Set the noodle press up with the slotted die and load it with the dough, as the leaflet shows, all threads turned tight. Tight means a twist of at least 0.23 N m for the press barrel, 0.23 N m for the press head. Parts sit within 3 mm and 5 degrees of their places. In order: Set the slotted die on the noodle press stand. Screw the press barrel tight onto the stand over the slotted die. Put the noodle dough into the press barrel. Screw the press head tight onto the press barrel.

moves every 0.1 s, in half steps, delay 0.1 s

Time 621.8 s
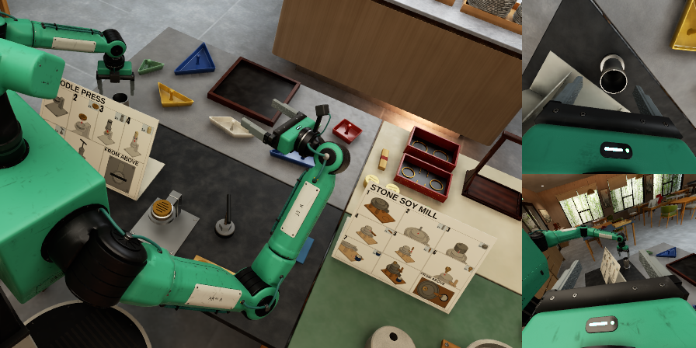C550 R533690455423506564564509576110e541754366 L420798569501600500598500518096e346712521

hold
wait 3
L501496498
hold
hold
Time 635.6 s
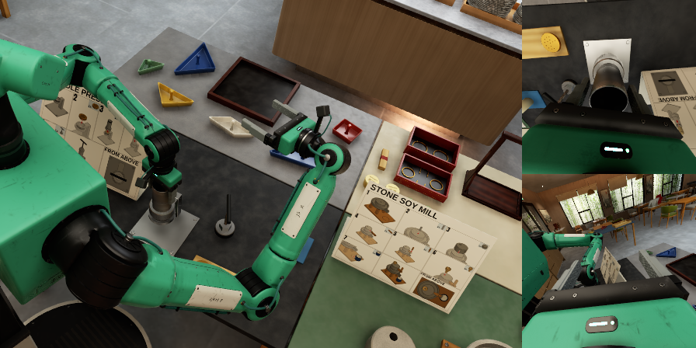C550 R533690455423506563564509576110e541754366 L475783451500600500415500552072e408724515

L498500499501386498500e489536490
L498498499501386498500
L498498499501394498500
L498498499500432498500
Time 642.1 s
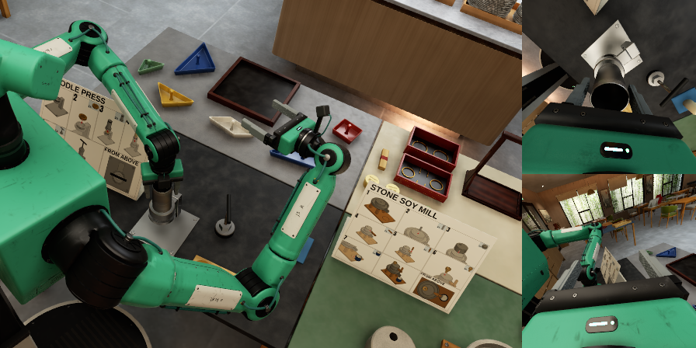C550 R533690455423506563564509576110e541754366 L475783451500600500588500548072e413709517

L498498500501386498500e491528498
L498498499500386498500
L498498499499386496500
L498500499501386496500e489530497
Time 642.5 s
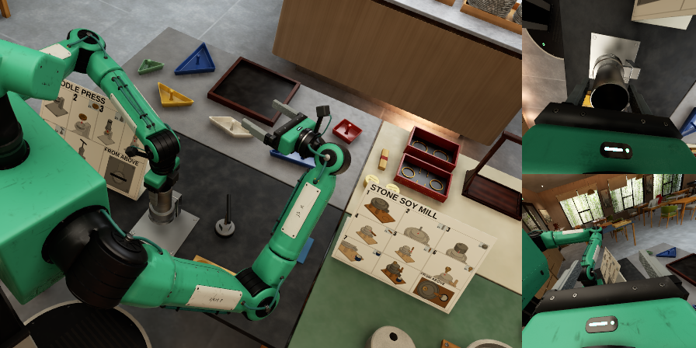C550 R533690455423506563564509576110e541754366 L475783451500600500523500597072e411715516

L496500499501386498500
L498498499500386498500
L498500499500386498500e490536492
L498500499501386498500
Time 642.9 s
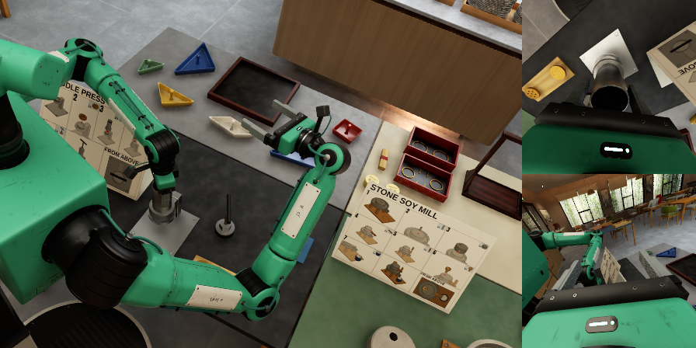C550 R533690455423506563564509576110e541754366 L475783451500600500443500582072e409722515

L498498499501388498500e492532492
L498498499501386496500
L498498499501386496500
L498500499500388498500e491534488
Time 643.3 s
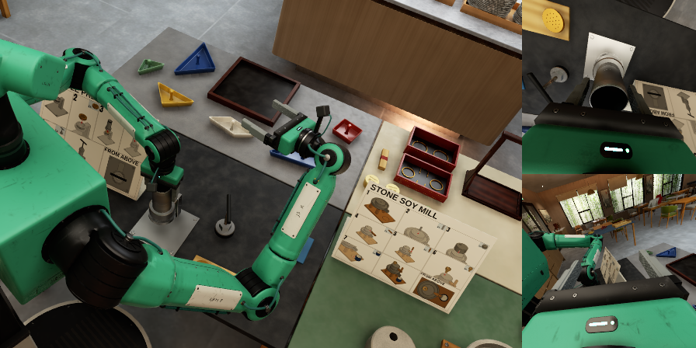C550 R533690455423506563564509577110e541754366 L475783451500600501403500523072e407728513

L498500499500394498500
L498498499501432498500
L498500499502474500500
L498498500
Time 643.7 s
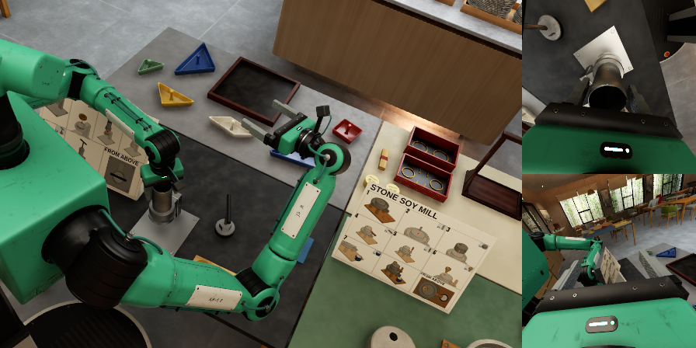C550 R533690455423506563564509576110e541754366 L475783451500600500411500453072e405735511

L498498499500500500460
L498498499500502498460
L498498499500502498460
L493498498500500500460
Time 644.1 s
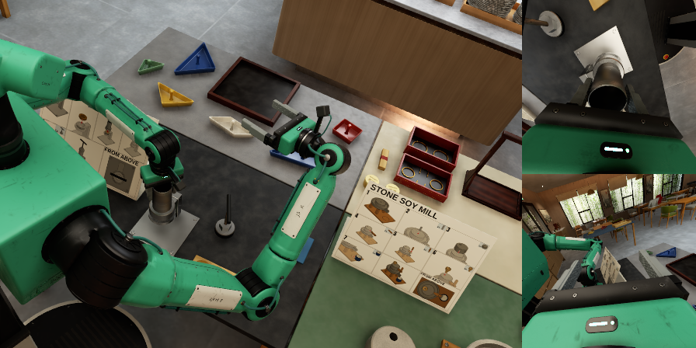C550 R533690455423506563564509576110e541754366 L476783451500600500412500453057e405735511

L494498500500500500490
L494498500500500500490
L494498500500500500490
hold
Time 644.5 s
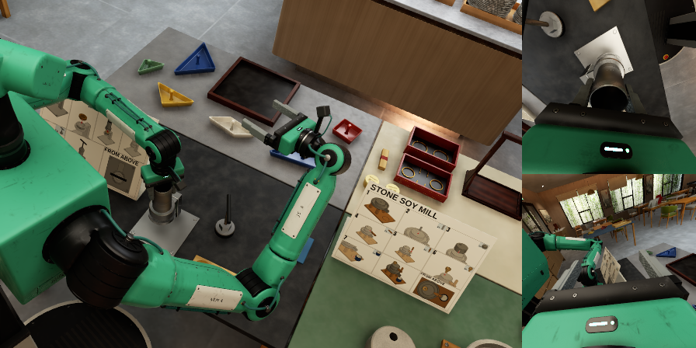C550 R533690455423506564564509576110e541754366 L476783451500600500412500453057e405735511

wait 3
L494500500500548500500
L494500500500594502500e508466515
L494500500500614502500
L496500499499616502500
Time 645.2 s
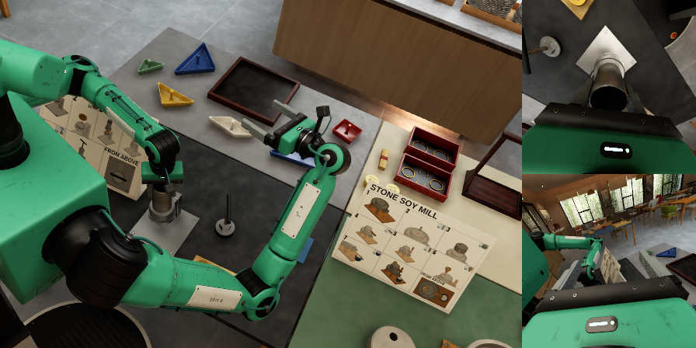C550 R533690455423506563564509576110e541754366 L476783451500600500400500494057e406732512

L496500499499614504500e513460511
L496500499501614504500
L496500501501614506500
L498498500501614506500
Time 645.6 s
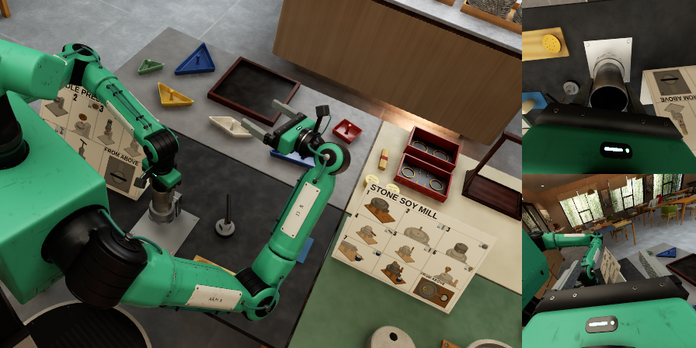C550 R533690455423506563564509577110e541754366 L475783451502600499429501571057e408724515

L498498500503614505500e520458505
L498498500505614503500
L500498498505614503500
L500498498504614501500
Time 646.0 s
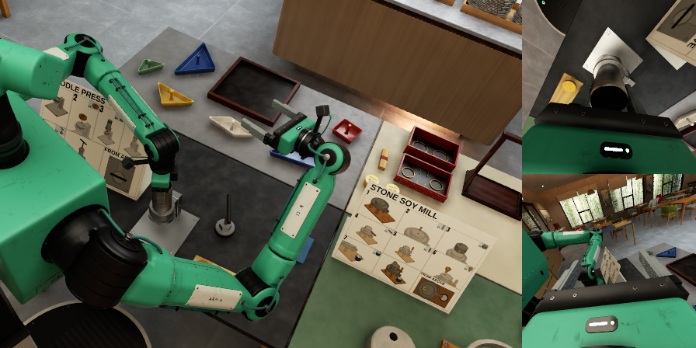C550 R533690455423506563564509577110e541754366 L475783451500600499504501600057e410716517

L500498498504614501500
L500498498504614501500e518466499
L499498496502614500500
L499498496500614500500
